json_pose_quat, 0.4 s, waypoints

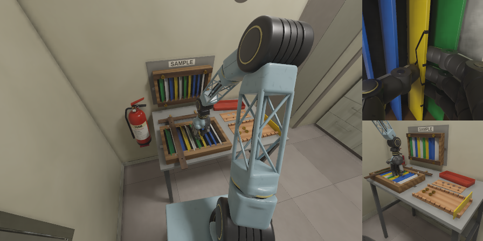R 611 -33 52, 1 0 -100, -10 99 0, 2, tips 0 -15 175, 30 10 177, 0 10 178, -30 10 177. Base. Camera 21 191 796, 71 -10 -70, -15 -99 0
{"arm": {"position": [0.611, -0.033, 0.052], "rotation": [0.003, -0.050, 0.999, -0.002], "gripper": 0.002, "thumb": [0.000, -0.015, 0.175], "index": [0.030, 0.010, 0.177], "middle": [0.000, 0.010, 0.178], "ring": [-0.030, 0.010, 0.177]}, "base": [0.000, 0.000, 0.000]}

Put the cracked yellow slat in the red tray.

{"arm": {"position": [0.610, -0.026, 0.057], "rotation": [0.006, -0.050, 0.997, -0.066], "gripper": 0.000, "thumb": [0.000, 0.009, 0.162], "index": [0.030, -0.003, 0.173], "middle": [0.000, -0.003, 0.173], "ring": [-0.030, -0.001, 0.172]}}
